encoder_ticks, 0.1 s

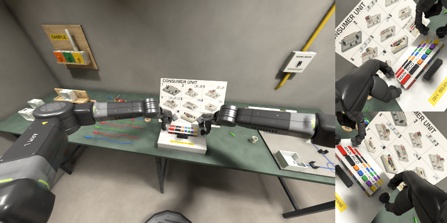R joints 98 37 -112 101 58 -49 62, 535 -116 86, 0 0 -100, 95 31 0, 40, tips 10 20 124, 24 74 125, 6 74 125, -10 40 66, -22 40 59. L joints 85 37 -94 101 53 -59 56, 531 97 88, 0 0 -100, -95 31 0, 40, tips 23 -20 125, 24 -74 125, 6 -74 125, -10 -40 66, -21 -39 59. Torso joints 323. Base. Head 10 39. Camera 87 13 574, 75 13 -65, 17 -99 0
3161,2470,776,3192,2710,1495,2749,40,10,20,124,24,74,125,6,74,125,-10,40,66,-22,40,59,3014,2474,976,3197,2654,1373,2690,40,23,-20,125,24,-74,125,6,-74,125,-10,-40,66,-21,-39,59,323,0,0,2048,2158,2491

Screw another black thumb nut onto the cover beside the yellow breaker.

3174,2473,766,3224,2698,1484,2779,43,14,16,125,24,75,125,6,74,125,-10,40,66,-22,40,59,3018,2501,974,3224,2655,1372,2690,44,18,-15,125,23,-75,125,6,-74,125,-10,-40,66,-21,-39,59,321,0,0,2048,2157,2491
